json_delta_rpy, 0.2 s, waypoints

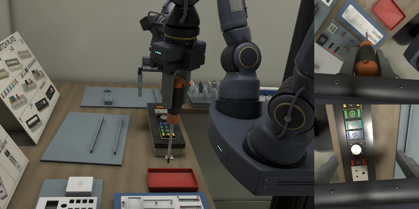R 348 -141 144, 0 22 -98, 100 0 0, 106. L 364 251 281, 0 -1 -100, -79 -61 1, 33. Base. Camera 481 869 529, -12 -91 -38, -99 10 7

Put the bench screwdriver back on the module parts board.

{"right": {"position": {"x": 33.1, "y": -9.1, "z": 41.7}, "rotation": {"roll": 10.1, "pitch": -0.2, "yaw": 0.0}, "grip": 0.60}, "left": {"position": {"x": 4.7, "y": -20.2, "z": -1.7}, "rotation": {"roll": 0.1, "pitch": 0.0, "yaw": 0.0}, "grip": 0.00}, "base": {"forward": -0.3, "left": 0.3, "turn_left": 0.0}}
